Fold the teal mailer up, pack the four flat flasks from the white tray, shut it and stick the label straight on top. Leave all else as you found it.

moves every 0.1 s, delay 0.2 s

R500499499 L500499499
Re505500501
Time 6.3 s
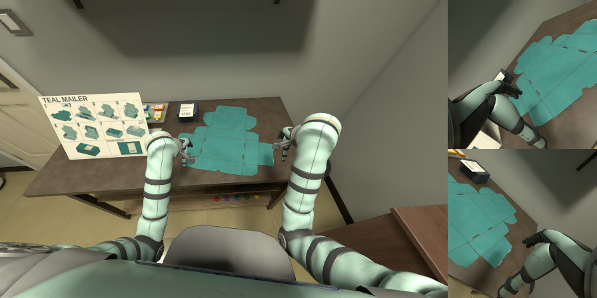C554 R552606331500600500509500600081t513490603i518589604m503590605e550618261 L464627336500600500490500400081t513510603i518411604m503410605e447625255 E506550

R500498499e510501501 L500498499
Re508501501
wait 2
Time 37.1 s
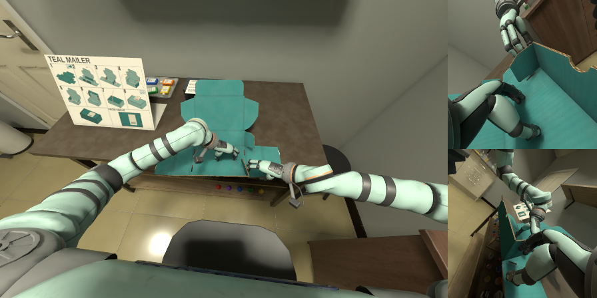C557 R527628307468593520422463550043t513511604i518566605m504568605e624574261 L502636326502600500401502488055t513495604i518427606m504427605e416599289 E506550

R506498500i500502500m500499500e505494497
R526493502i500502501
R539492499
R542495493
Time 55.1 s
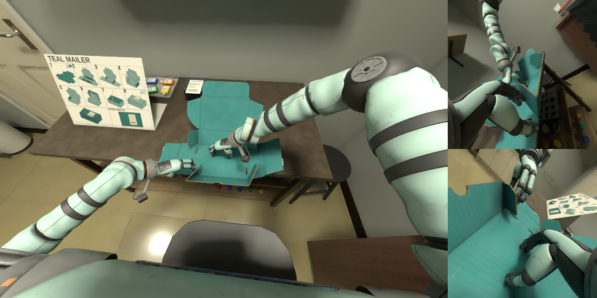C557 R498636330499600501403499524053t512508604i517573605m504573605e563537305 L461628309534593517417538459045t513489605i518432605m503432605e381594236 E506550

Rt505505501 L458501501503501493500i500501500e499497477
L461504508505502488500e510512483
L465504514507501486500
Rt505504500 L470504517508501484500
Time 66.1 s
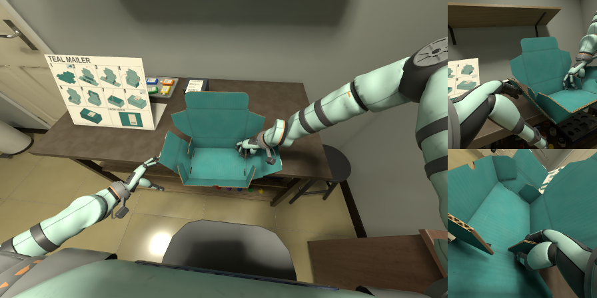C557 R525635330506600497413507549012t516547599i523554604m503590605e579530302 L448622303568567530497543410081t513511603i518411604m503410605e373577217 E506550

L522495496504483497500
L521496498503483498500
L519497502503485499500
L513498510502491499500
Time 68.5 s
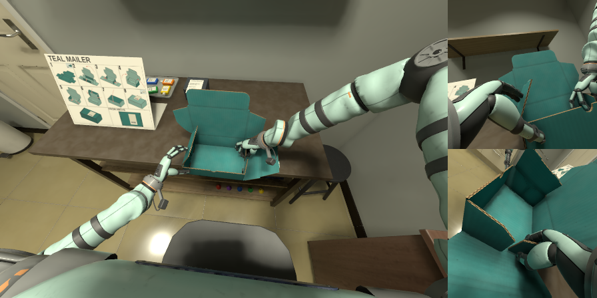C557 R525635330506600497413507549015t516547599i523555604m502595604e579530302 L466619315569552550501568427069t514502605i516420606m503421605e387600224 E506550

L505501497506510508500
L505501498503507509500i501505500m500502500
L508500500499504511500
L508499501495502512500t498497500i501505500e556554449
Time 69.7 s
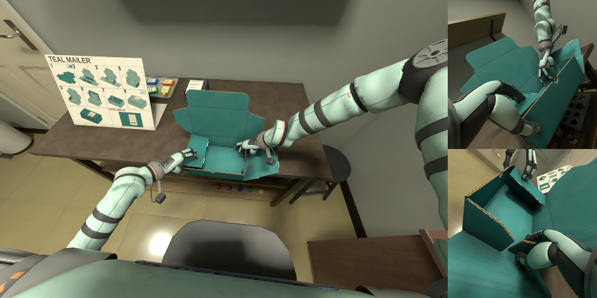C557 R525636330506600497413507549015t516547599i523555604m503595604e579530302 L469625313539589523447542426052t514491605i517429606m504424605e401613229 E506550

L495501494500518506500t499506500i500496500m500504500
L494501496500518506500
L495501498500514505500t500506500m500505500
Lm499506500
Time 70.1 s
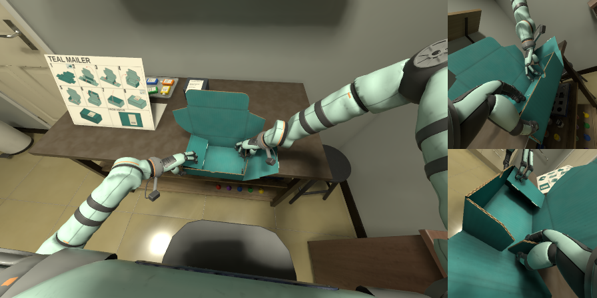C557 R525635330506600497413507548015t516547599i523555604m503595604e579530302 L468625311531594515430533437049t513489604i517430606m504424605e392607235 E506550

L499500500499502500500m499507500
Lm500508500
Lm500508500
R499499500500500500500 L499499500m500508500
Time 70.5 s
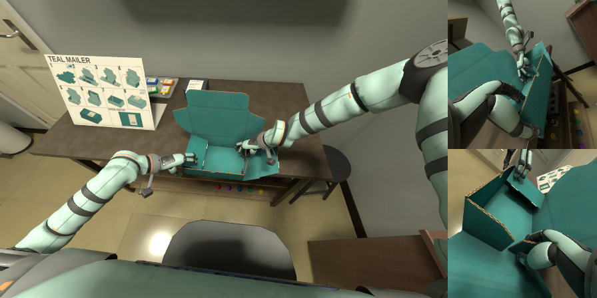C557 R525635330506600497413507548015t516547599i523555604m503595604e579530302 L467625310529595511421530446057t513494604i517427606m503423605e388603240 E506550

hold
Rt502502498m501498501 Lm500506500
Rt503502496
Rt503504495m500496501 Lm500503499
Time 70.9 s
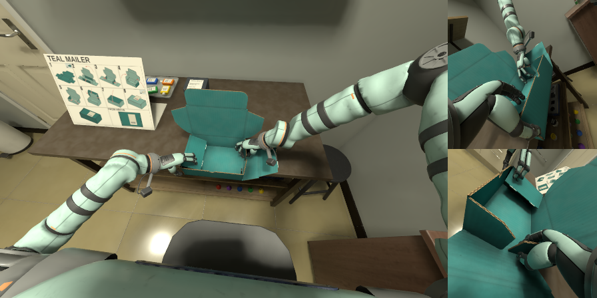C557 R525635330505600498413505549015t515548599i523554604m504595605e580530300 L466625310529595511421530446054t513494604i517427606m503429605e388602240 E506550

Rt505511491m500496501 L501500499500501500500m500502499
R502502499499500498500t506517489i496487494m500496501 L501501500501506502500
R502505499498500497500t508523486m500496501 L500502501501512503500m499501500
R502507498497500497500 L499502502501515503500
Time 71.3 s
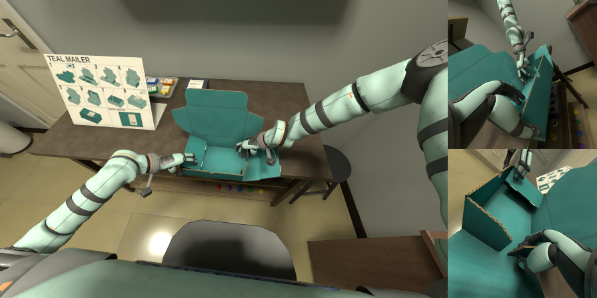C557 R525635330506600497413506548017t514542599i521549603m504594605e580530301 L467625310529595511420530448054t513495604i517427606m504429605e387601241 E506550

R503509498496500496500t505510497m500494502 L499503503501516503500m500500501
Rt506512495 L500504507501517502500
Rt507516492 L501504511501517502500m500500501
Rt508520488 L502506512501517504500m500499500
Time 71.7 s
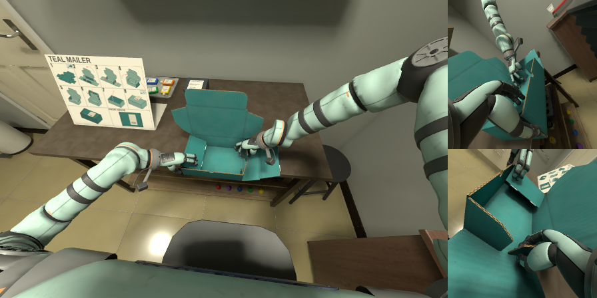C557 R525635330507600496413508548017t513544600i521551603m504596604e578530302 L466626312526596507409527468054t513495604i517427606m503429605e385597252 E506550

Rt510522484 L501509511500516507500
Rt510521485 L499510508499513510500
L498509506499510512500
L498505504500506509500m500502500
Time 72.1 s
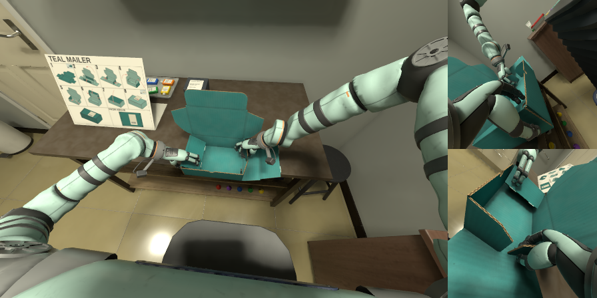C557 R525635330507600496413508548016t514546600i521552603m504597603e578530302 L466630316520598502402520493056t513495604i517427606m503426605e387594264 E506550

hold
L500500500
hold
L500500501t500497500i500502500m500501500
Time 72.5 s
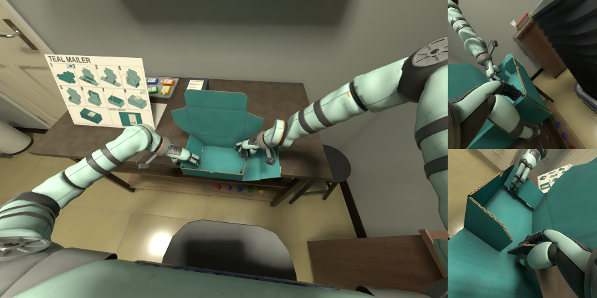C557 R525635330507600496413508548016t514546600i521553603m504597603e579530302 L465632317510599501401510500056t513495604i517427605m503427605e387592267 E506550

L497500505499503501500t500494500i500504500m500500501
L495501508499505502500i500499500
L497501507t500495500i500499500
L500501503t500496500m500500499
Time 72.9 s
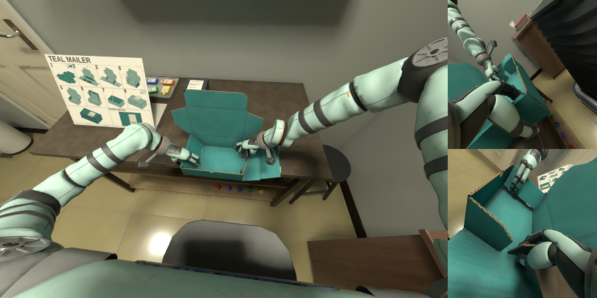C557 R525635330507600496413508548016t514546600i521553603m504597603e579530302 L464632319509600499401509504052t513490604i518427605m504425606e388592270 E506550

L501502501t500496500
L501502500t500496500
L501502500
Lt500497500
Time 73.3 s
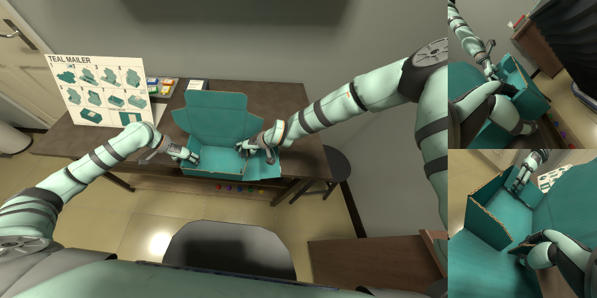C557 R525635330507600496413508548016t514546600i521553603m504596603e579530302 L464633319509600499401509504048t513486604i518426605m504425605e389592270 E506550

Lt500497500
L499500500
L498499501t499497500
L498498501i501500500
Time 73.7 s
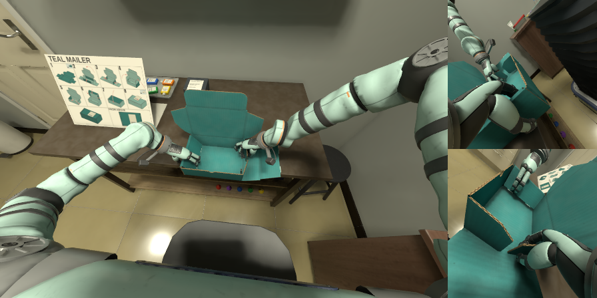C557 R525635330507600496413508548016t514546600i521553603m504596603e579530302 L464634319509600499401509504045t513483604i518426605m504425605e389592270 E506550

L497498501t500497500i501500500m500500501
L497498501i500501500e500501498
L497498501t500497500i499501500m500501500
L498498500i499501500m500500499
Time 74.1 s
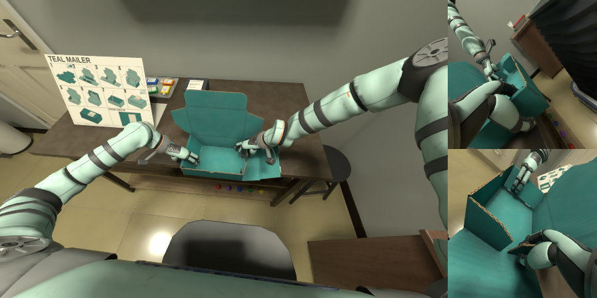C557 R525635330507600496413508548016t514546600i521553603m504597603e579530302 L463633319509600499400509504044t513480604i518424605m504423605e388592270 E506550

Lt500498500
Lt500498500
Lt500498500i500501500m500501500
Lt500498500
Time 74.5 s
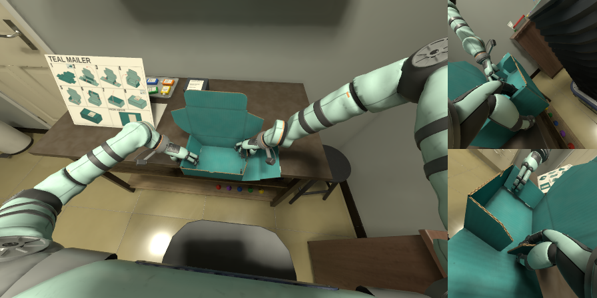C557 R525636330507600496413508548016t514546600i521553603m504597603e579530302 L462633319509600499400509504042t513476604i518423605m504422605e388592269 E506550

Lt500498500
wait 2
L504501500t500499500
L507502500
L505501500t500501500
Lt501489496i500510500m500505500
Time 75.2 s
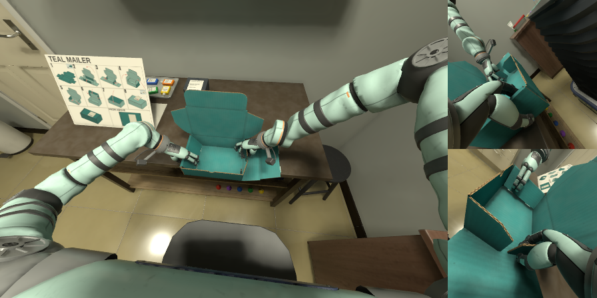C557 R525636330507600496413508548016t514546600i521553603m504596603e579530302 L463633319509600499400509504040t513475605i518423605m504422605e389593270 E506550

L500500500t503474489i500519499m500509500
Lt504465482i499525497m500513499
L501498500m500510499
R502509498 L502497501t503469483i499517496m500510498
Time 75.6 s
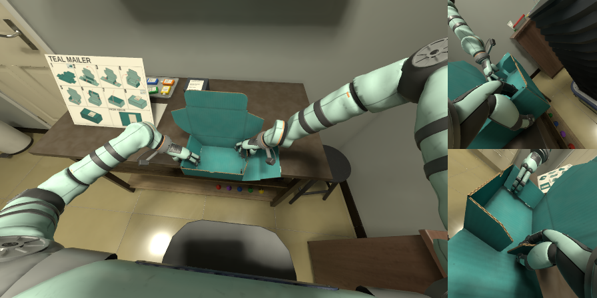C557 R525636330507600497413508548016t514546600i521553603m504596603e579530302 L463634319509600499400509504028t514471603i518433605m504429605e389593269 E506550

Lt502470484i500518496
L503497501t502470484i500518496
L502496501t502470483
Lm500505499
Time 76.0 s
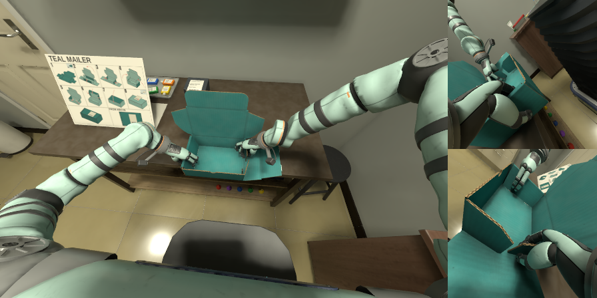C557 R526635330507600497413508549016t515546600i522553604m504595604e579530302 L463634319509600499400509504018t515467603i518437605m504435604e389592269 E506550

L503497501
L503497501t501473484
L502496501
hold
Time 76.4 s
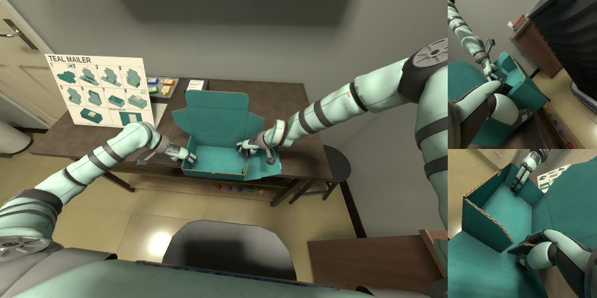C557 R526635330507600497413507549016t515546600i522553604m504595604e580530302 L463634319509600499400509504014t515465602i518439605m504438604e389592269 E506550

L502497501t502471484i500518495m500507499
hold
Lt501471483
Lt501471482i499516494m500506498
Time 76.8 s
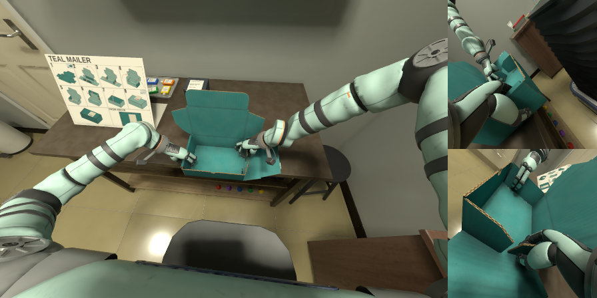C557 R525635330507600497413507549016t515546600i522553604m504595604e579530302 L462633319509600499400509504009t515462602i518442604m504440604e388592269 E506550

Lt500472483
hold
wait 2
L505498502501500506500i499516494
L506500501501500512500
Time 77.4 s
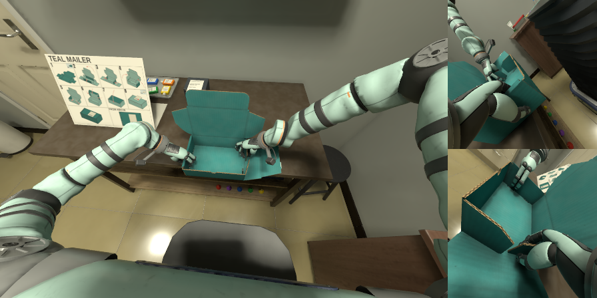C557 R526635330507600497413507549015t515546600i521553604m504594604e580530302 L462633319508600499400508504004t515460603i518444604m504442603e388592269 E506550

L507501501501500514500
L506502501501500514500
L506506501500500512500
L505509501500500510500
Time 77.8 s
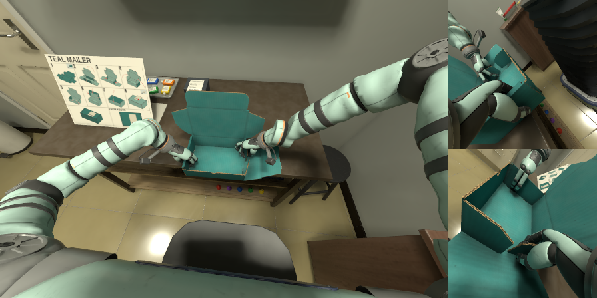C557 R526636331507600497413508549015t515546600i521553604m503594604e579530302 L462634319489599501401489505004t515461603i518445604m504443603e390589276 E506550

L505512501500500509500t503470480i499515495m500504500
L504514501500500508500
L503512501
L502510501500500502500
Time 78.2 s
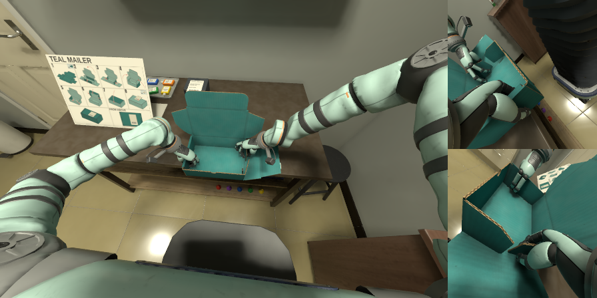C557 R525636331507600497413508549015t515546600i521553604m503595604e579530303 L463636320476597501403476505004t514463604i517448602m504445602e393588281 E506550

hold
L502509501
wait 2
R501506498497499497500t502501499i498491497m501497501
R501503498498499498500t500499500i500499500m500500501
R501500498498500498500i500501500m501500500
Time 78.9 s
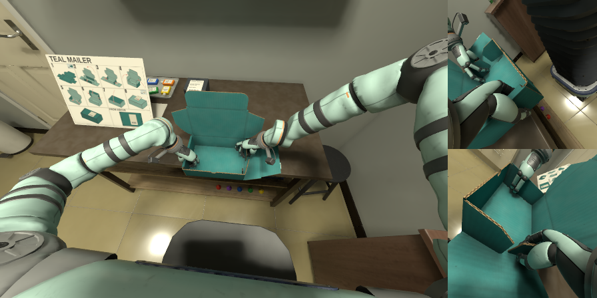C557 R525636331507600497413507549015t514546600i521553604m503595604e579530303 L463636320475597502403475505004t513463604i516448602m504446603e393588281 E506550

R501497499499500499500t501499500i500502500m501500500 L502509501
Rt501499500i500502500
R501495500t501498500i500503500
R501479500t500481503i500512501m500498501
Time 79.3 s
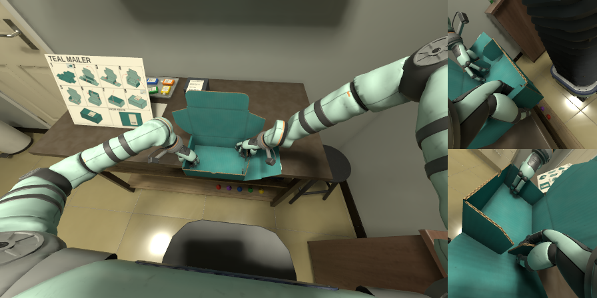C557 R525635330507600497413508549019t513543601i522555604m503594604e579529302 L463636319476597502403475505004t513463604i516448602m504445603e393588281 E506550

R501463500t500469504i498515502m500497501
R500458494500499501500t499469503i497512501m500497501
R498460485501497503500t499479501i497507500m500497501
R497467473502494507500
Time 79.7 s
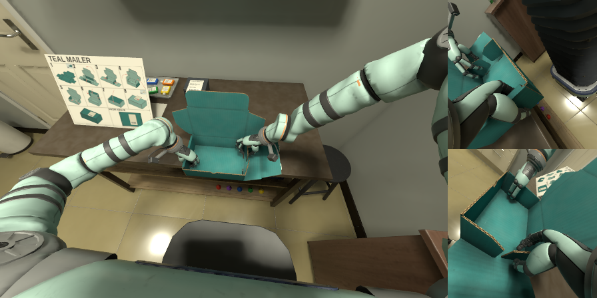C557 R525624329507600497413508549046t514522604i521568606m503592605e579517298 L463636319476597502403475505004t513463604i516448602m504445603e393588281 E506550

R497476463503491510500t500495500
R509483462504491510500
R523488467504493510500i499500500
R536494478502496509500t500499500
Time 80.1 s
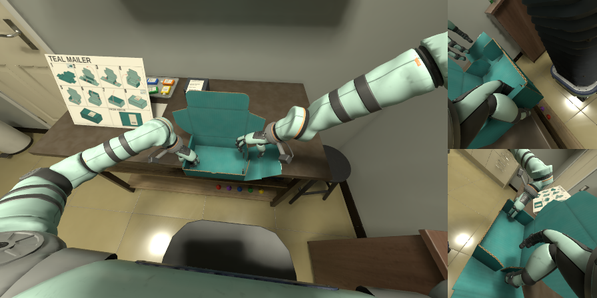C557 R524611316497600502408496540062t513507605i518573605m504590605e595513290 L463636320476597502403475505004t513463604i516448602m504445603e393588281 E506550

R546500489501499506500
R550503494501500505500
R550503495501500505500m500498500
R550503495501500505500m500497500
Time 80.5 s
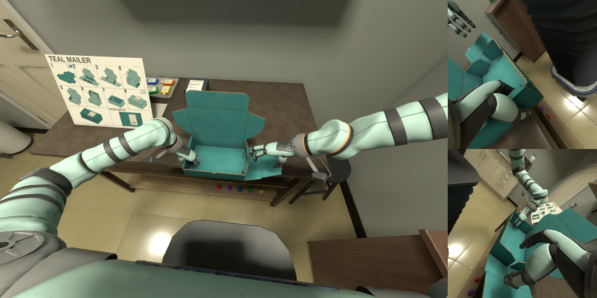C557 R540609308485599506408484535063t513506605i518573605m504590605e618520273 L463636320475597502403475505004t513463604i516448602m504445603e393588281 E506550

R547503495501500504500m500496500e527516455
R529502497501500502500m500496500
R510501500m500495500
Rm500495500
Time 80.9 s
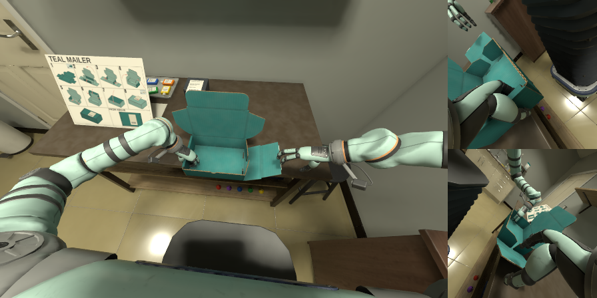C557 R559610306479597508409477534062t513506605i517573605m504587605e628526257 L463636320475597502403475505004t513463604i516448602m504445603e393588281 E506550

Rm500496500
Rm500496500
Rm500496500
R499500502m500495500
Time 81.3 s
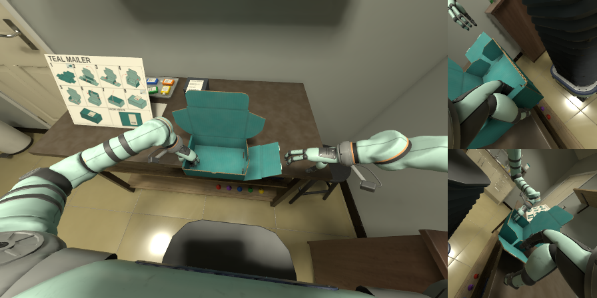C557 R561610305478597508409477534059t513506605i517573605m504581605e630526255 L463636320475597501403475505004t513463603i516447602m503445603e393588281 E506550

Rm500495500
Rm500496500
R500500501
hold
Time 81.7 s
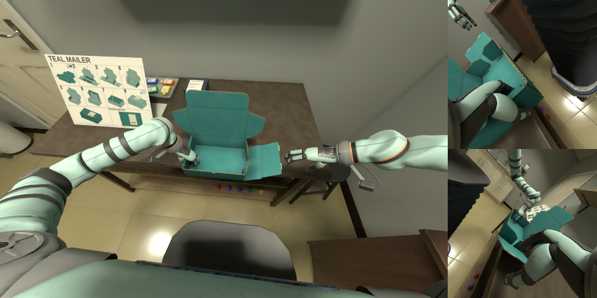C557 R561610306478597508409477534056t513506605i517573605m504575605e629526255 L463636320475597502403475505004t513463604i516447602m503445603e393588281 E506550

hold
R506519502502499506500
R512538503504499512500
R509543503505499515500
R499540504506499515500
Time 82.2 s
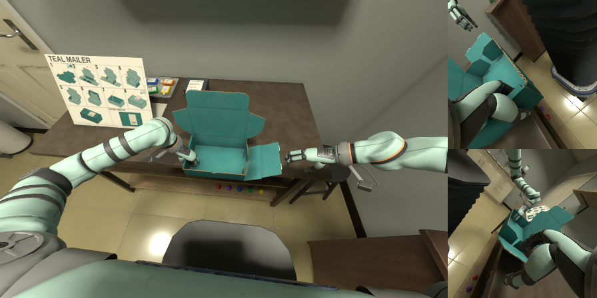C557 R562616306473596510410471533055t513506605i517573605m504573605e632537255 L463636320476597502403476505004t513463603i516447602m503445603e393588281 E506550

R482529505506501514500e497545506
R467515504505501512500e494537508
R463494504504501509500
R465476504503501508500
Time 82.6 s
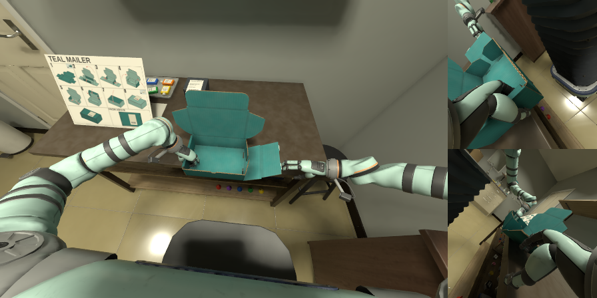C557 R559630308454588516418452529055t513506605i517573605m504573605e632553256 L463636320475597502403475505004t513463603i516447602m503445603e392588281 E506550

R465472504502500507500
R463476505502500506500
R460484505502500504500
R459492505
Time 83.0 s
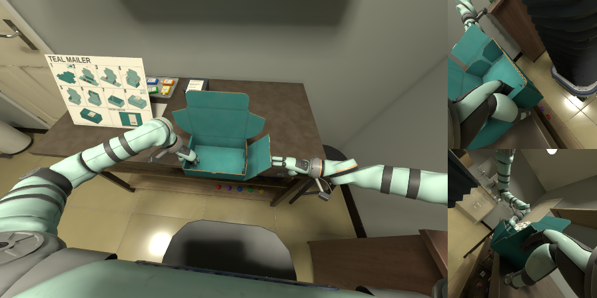C557 R541622310443580520425440527055t513506605i517573605m504573605e629562260 L463636320475597502403475505004t513463603i516447602m503445603e393588281 E506550

R462500504499500498500
R467507504498500494500
R474513503496500490500i501504500
R482518502494500486500i501505500
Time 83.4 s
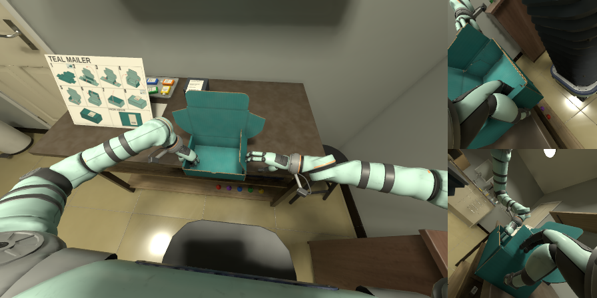C557 R525620311442579520426439527053t513506605i517570605m504573605e625568265 L463636320475597502403475505004t513463603i516447602m503445603e393588281 E506550

R491516502494499483500
R496512501494498482500i500501500
R499509501494496483500i500499500
R501508503495493483500m500497500
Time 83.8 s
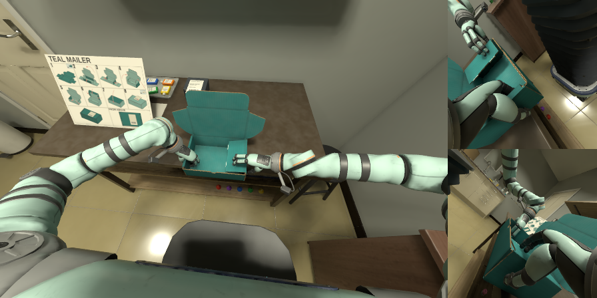C557 R518626312459590514415456530056t513506605i518574605m504575605e617565277 L463636320475597502403475505004t513463603i516447602m503445603e393588281 E506550

R503509504495491483500
R505509503496490485500
R504505502497494490500m500497500
hold
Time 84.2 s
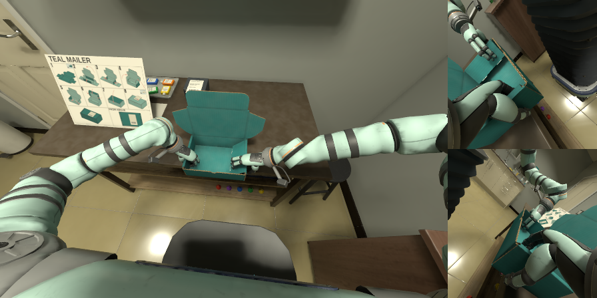C557 R519631313484599504404484522056t513506605i518574605m504574605e599542295 L463636320475597501403475505004t513463603i516447602m503445603e393588281 E506550

hold
hold
R500501502500499499500t500501500i500497500m500499501
R498501502500498498500t500504500i500494500m500500501
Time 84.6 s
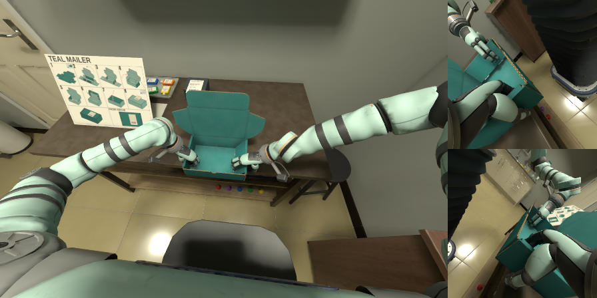C557 R519632313490600501402490519056t513506605i518574605m504573605e596539297 L463636320475597502403475505004t513463603i516447602m503445603e393588281 E506550

R498501501i500499500
R499502501t500504500
R499502500t500504500m500500499
R500502500t500504500
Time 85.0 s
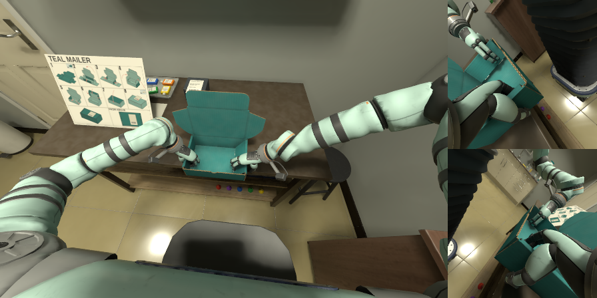C557 R519632313492600501402492517052t513508605i518571605m504574606e593538298 L463636320476597501403475505004t513463603i516447602m503445603e393588281 E506550

R500502500t500504500
R500502501t500504500
Rt500504499
R501499500t500504499
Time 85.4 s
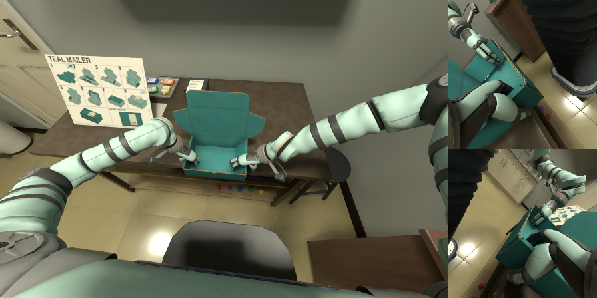C557 R518634313492600501402492517048t513513605i518573605m504574605e593539298 L463636320475597502403475505004t513463603i516447602m503445603e393588281 E506550

R503498500t500503500
R504498500
R504498500t499502500
R504498500t499503500m500500501
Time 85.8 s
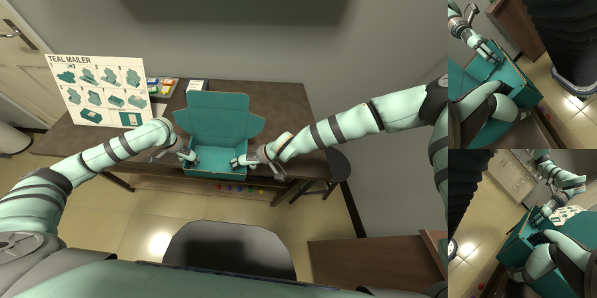C557 R519633313492600501402492517044t513517604i518573605m504575605e593539298 L463636320475597502403475505004t513463603i516447602m503445603e393588281 E506550

R503498500i500499500
R503498500t500502500
Rt500502500m500500499
Rt500502500m500500499
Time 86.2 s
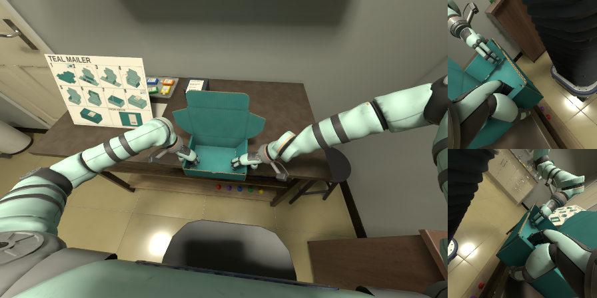C557 R520633313492600501402492517043t512520604i518574605m504576606e594538298 L463636320475597502403475505004t513463603i516447602m503445603e393588281 E506550

hold
Rt500502500
hold
Rt500502500
hold
Rt500502500
hold
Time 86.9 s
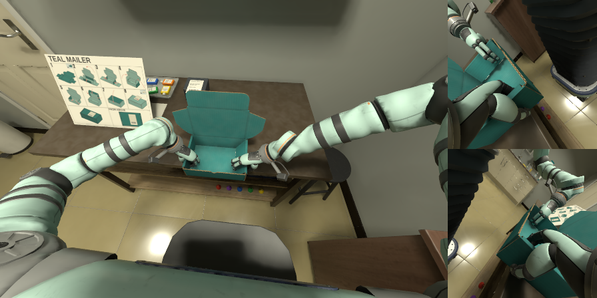C557 R520633313492600501402492517039t513524604i518575605m504577605e594538298 L463636320475597502403475505004t513463603i516447602m503445603e393588281 E506550

R498501500t500502500
R494502501
R495502501t500499500
Rt501508497i499492500m500496500
R500500500t503524491i499484499m500491499
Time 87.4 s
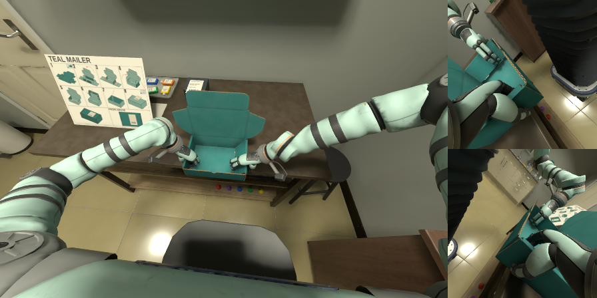C557 R518633313492600501402492517040t513523605i518574605m504576605e593538298 L463636320475597502403475505004t513463603i516447602m503445603e393588281 E506550

Rt505535483i499476497m500487499
R500498501t505535483m500490499
R498497501t505535481i500484496m500491498
R497497501t505533483m500495499
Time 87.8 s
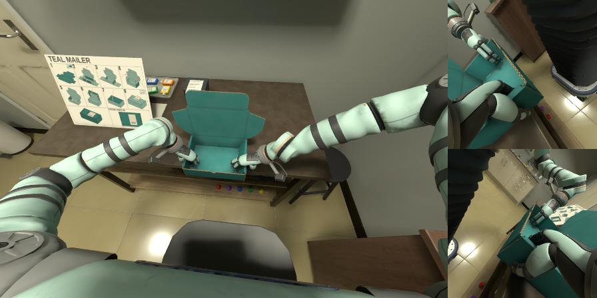C557 R519634313492600501402492517023t513528603i517561605m504566604e593539298 L463636320475597502403475505004t513463603i516447602m503445603e392588281 E506550

R497497500
R498497500t505533482
Rt505532482
R497497500
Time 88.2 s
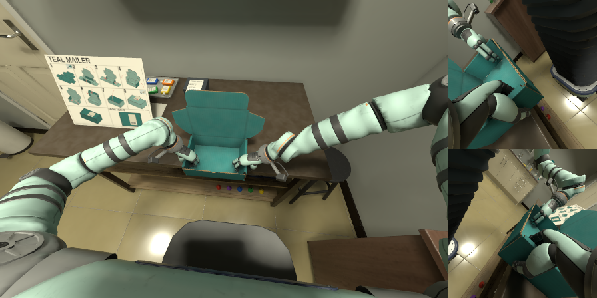C557 R520634313492600501402492517019t513530603i518560605m504563604e593538298 L463636320475597502403475505004t513463603i516447602m503445603e392588280 E506550

R497497500
R497497501
R497497501t504529483
R498497500
